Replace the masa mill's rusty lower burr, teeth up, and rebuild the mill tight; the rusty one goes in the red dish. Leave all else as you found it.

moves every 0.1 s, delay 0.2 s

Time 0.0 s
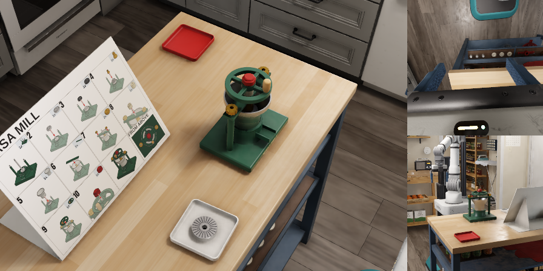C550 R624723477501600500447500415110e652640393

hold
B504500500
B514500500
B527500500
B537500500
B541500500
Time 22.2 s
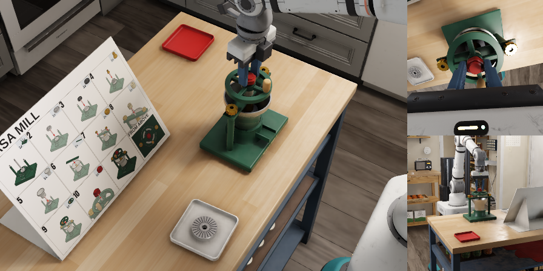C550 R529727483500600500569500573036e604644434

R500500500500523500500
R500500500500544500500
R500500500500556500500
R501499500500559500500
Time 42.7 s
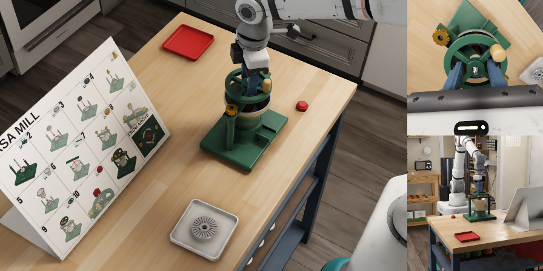C550 R530733483500600500519500402038e603644435

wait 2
R501493500
R501485500
R501475500
R499471499500502500500
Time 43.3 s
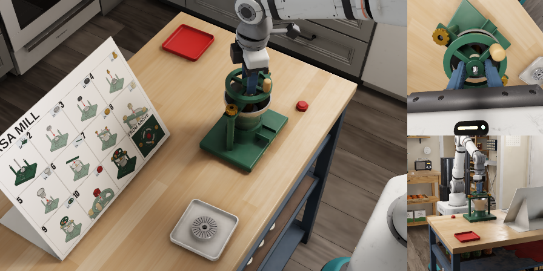C550 R530732483500600500519500402034e603644434

R491471494500511500500
R481472485500522500500
R467478473500533500500
R456486465500541500500
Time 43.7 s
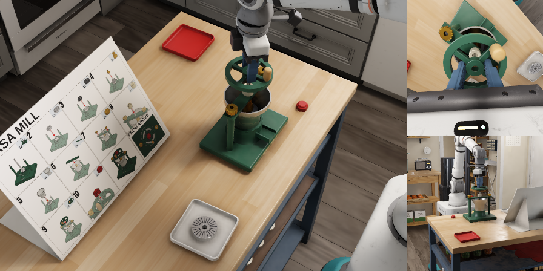C550 R529722482500600500513500401034e604643433

R450501461499545500500
R451515462499546500500
R457530466499546500500
R462542470499546501500
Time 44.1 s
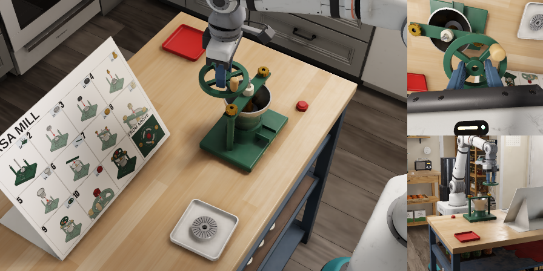C550 R512717470500600501459501409034e596646432

R470552476499546501500
R477557482500546500500
R484559487500545500500
R489560491500544501500
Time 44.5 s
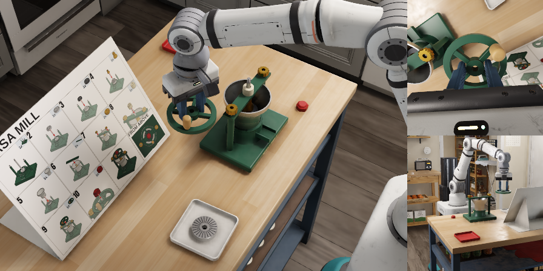C550 R496733457500600500412500453034e582652432

R494556495500540501500
R497550497499536500500
R499543498499531500500
R500536499500525501500
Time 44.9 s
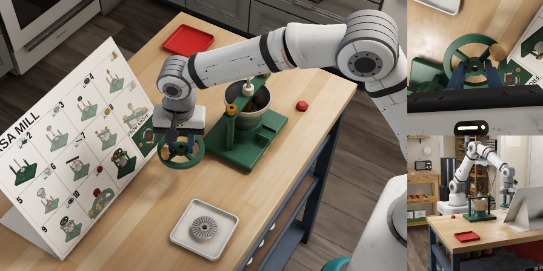C550 R490757453500600501401500513034e571659432

R500526500500515501500
R500518500
R501511501500501500500
R501507500
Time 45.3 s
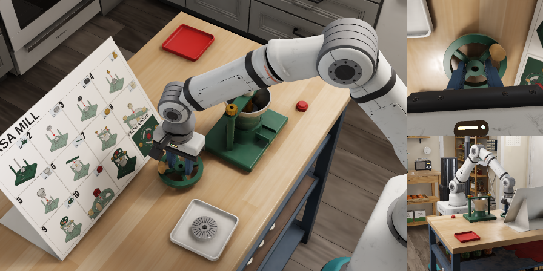C550 R489773453500600500412500547034e564664434

R501502500
hold
hold
R500502500500500500512
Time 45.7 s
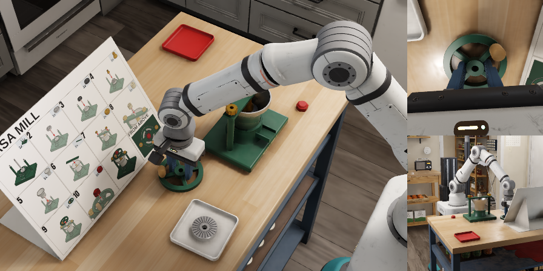C550 R489777453500600500412500548034e563665434

hold
hold
hold
hold
hold
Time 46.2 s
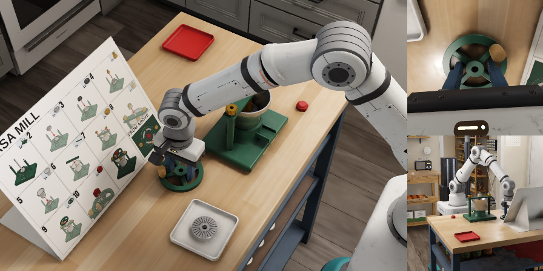C550 R489777453500600500412500548046e562666434

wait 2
R500490500
R500479500
R501468500
R501461500500501500500
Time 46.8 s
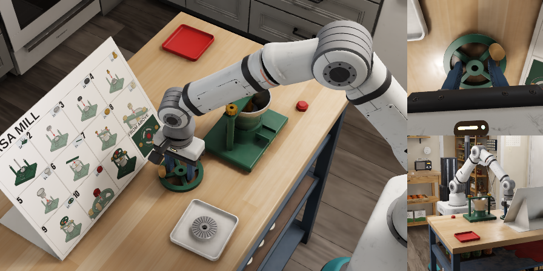C550 R489775453500600500412500548046e563665434

R503450502500510500500
R506441506500520500500
R513437512500526500500
R521439519499528500497
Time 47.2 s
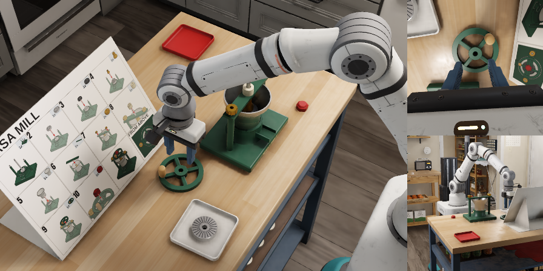C550 R490757453500600501417500556046e570660433

R528445526499529500500
R535451532500529500500
R540459537500528499500
R544466541500528499497
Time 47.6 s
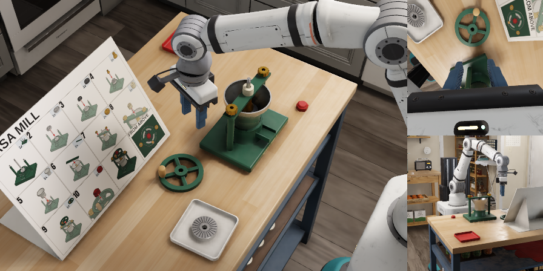C550 R499733462499600500446500584043e583652433

R546474544500528499500
R548482545500528499500
R550492546500528499500
R548502545501528500500
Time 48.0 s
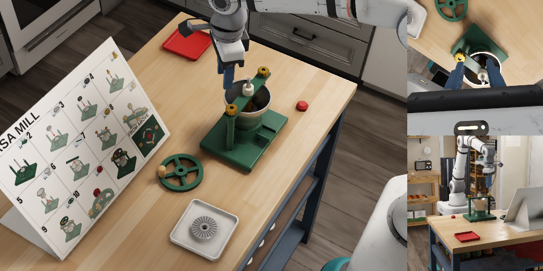C550 R518720478500600500483500599040e596646434

R541514539501525500500
R531521529500520499500
R518523518500514499500
R508520509501510499500
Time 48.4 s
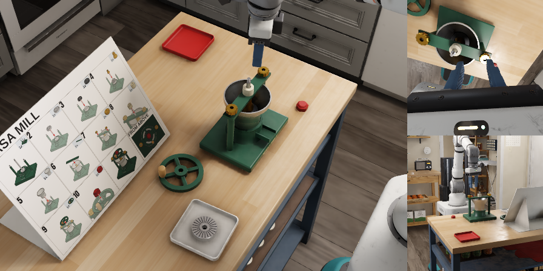C550 R537722495499600500521500598040e606644436

R503512502
hold
R500500500500500500500
hold
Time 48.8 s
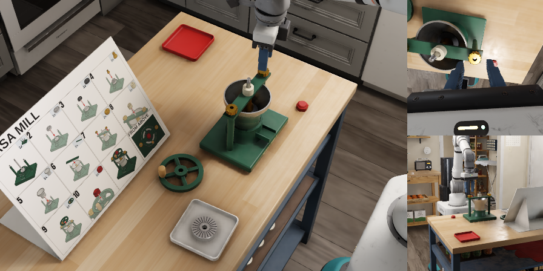C550 R540729498500600500533500595040e606644438

R500502500
R500511500
R500520500
R500521501
R500517500
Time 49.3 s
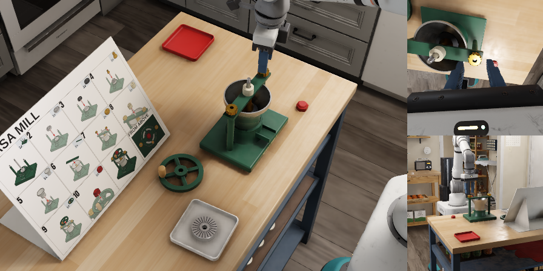C550 R540731498500600500533500594040e605644439

R500509500
hold
hold
R501500499500500500474
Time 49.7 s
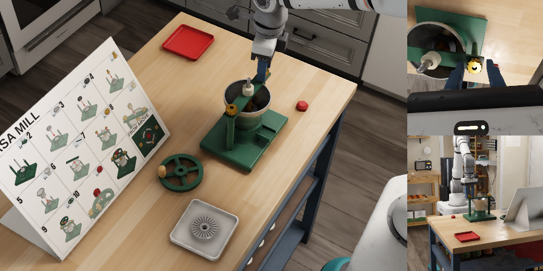C550 R540737498500600500533500595040e604645440

hold
R500500500
hold
hold
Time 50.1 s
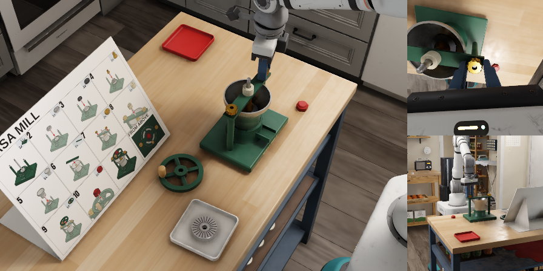C550 R540737498500600500533500595027e604645440

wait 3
R500499501500478500500
R500499501500456500500
R500499501500445500500
R500499500500444500500
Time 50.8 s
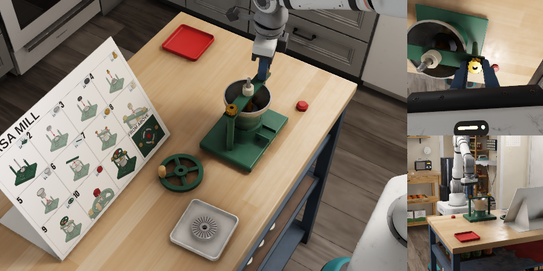C550 R540737498500600500523500597026e604645440

R500499500501444500500
R500499500501444500500
R500499500501444500500
R500499499500444501500
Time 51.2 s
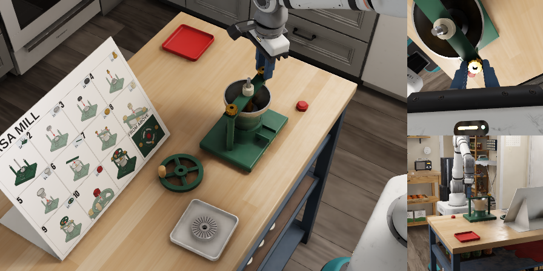C550 R540737498500600500447500585026e604645440

R500499499500444501500
R501499499501444500500
R501499499501444500500
R501499499500444500500
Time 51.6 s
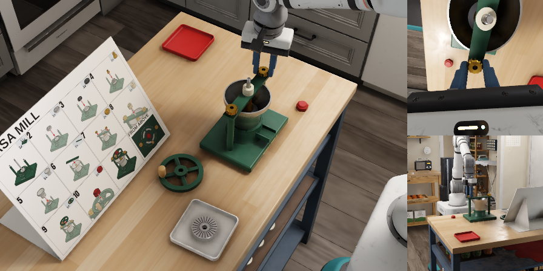C550 R540737498500600500402500521026e604645440

R502499499500444500500
R502499499500444500500
R502499499500444500500
R502499499500444500500
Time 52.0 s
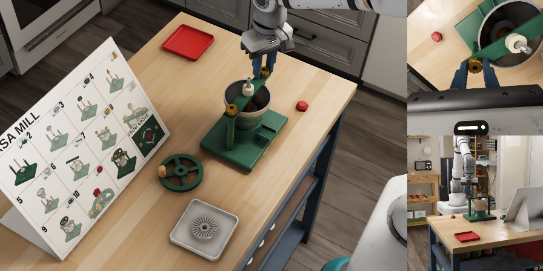C550 R540737498500600500417500444026e604645440

R503499499500444500500
R503499500501444500500
R503499500501444500500
R503499500501444500500
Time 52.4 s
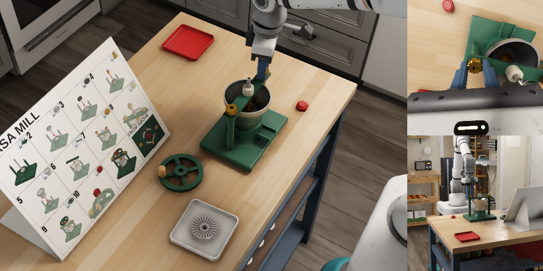C550 R539737498500600500483500402026e603645440

R503499501501444500500
R503499501501444500500
R502499501501445500500
R502499501501445500500
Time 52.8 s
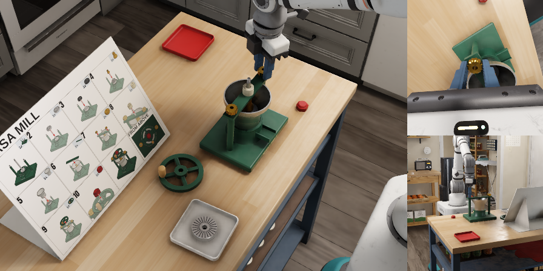C550 R539737498500600499559500419026e604645440

R502499502501444500500
R502499502501444501500
R501499502501444501500
R501499502501447501500
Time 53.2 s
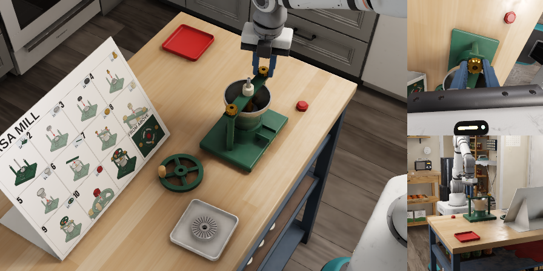C550 R540737498501600499599499485026e603645440

R501499502501460501500
R500499502501476501510
R500499501501490501509
R500499501501497501500
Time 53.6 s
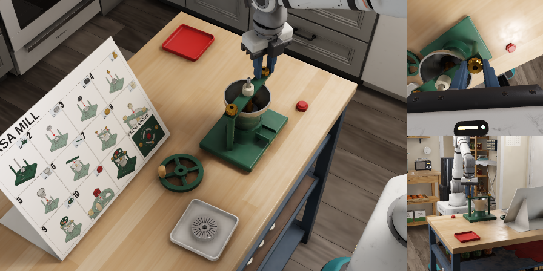C550 R540737498501600499584500554026e603645440

hold
hold
hold
R500500500500523500500
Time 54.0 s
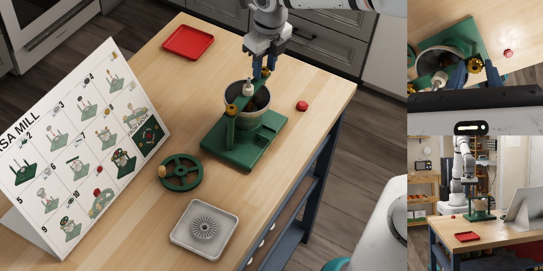C550 R540737498500600500579500561035e604645440

R500500500500546500500
R500500500500557500500
R500500500499557500500
R500500500499557500500
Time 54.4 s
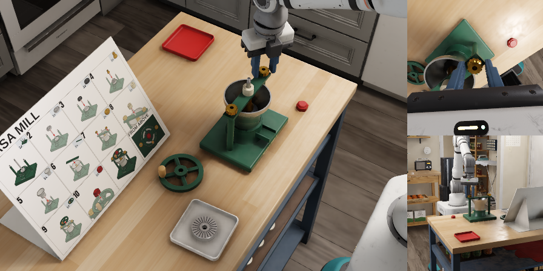C550 R540737498500600500597500524035e604645440

R500500500500557500500
R500500500500558500500
R500499500500558500500
R501500500500557500500
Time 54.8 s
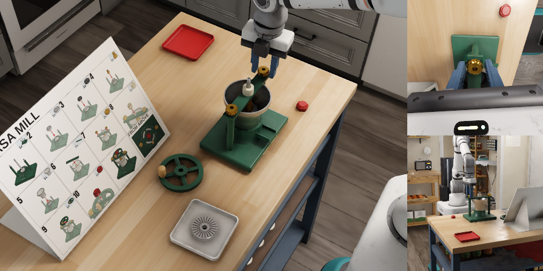C550 R540737498500600500584500446035e604645440

R500500500500557500500
R500500500499557500500
R500500500499558500500
R500500500499558500500
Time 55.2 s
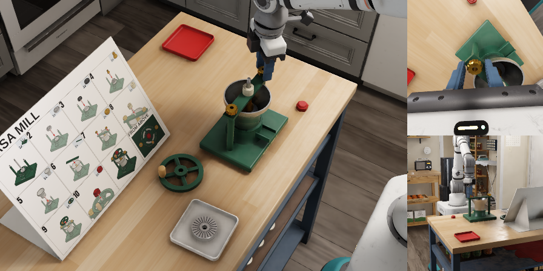C550 R540737498500600501517501402035e604645440

R500499500500557500500
R500499500500557500500
R500500500500557500500
R500500500500558500500
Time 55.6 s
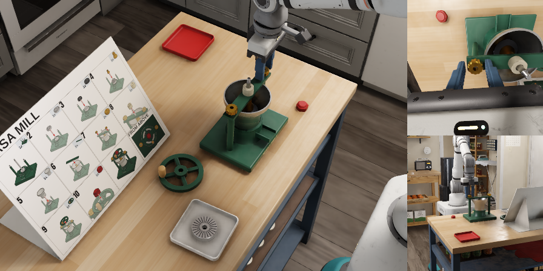C550 R540737498500600500440500420035e604645440

R500500500499558500500
R500500500499557501500
R501500500500557500500
R501500500500557500500
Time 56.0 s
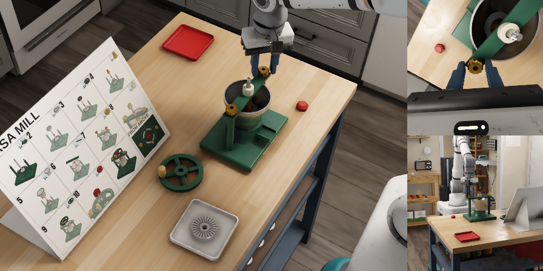C550 R540737498500600500400500490035e604645440

R500500499500558500500
R500500500500558500500
R500499500500557500500
R500499500499557500500
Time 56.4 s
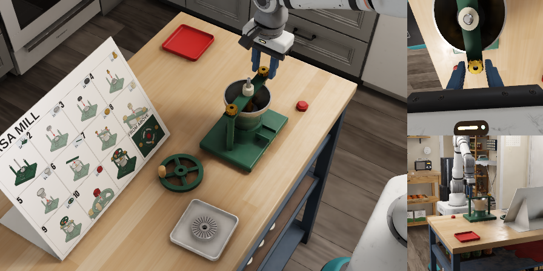C550 R540737498500600500425500567035e604645440

R500500500499558501500
R500500500500558500500
R500500500500553500500
R500500500500534500500
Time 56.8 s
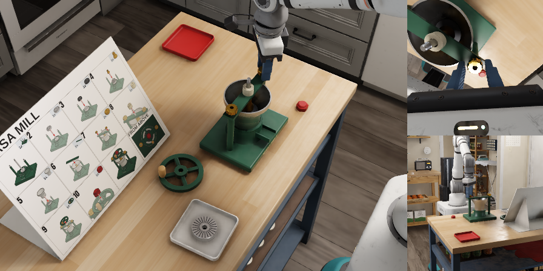C550 R540737498500600500498500600035e604645440

R500500500500514500500
hold
R500500500500500500479
hold
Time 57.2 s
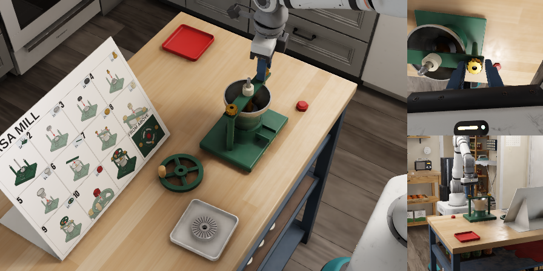C550 R540737498500600500538500592035e604645440

hold
hold
hold
hold
hold
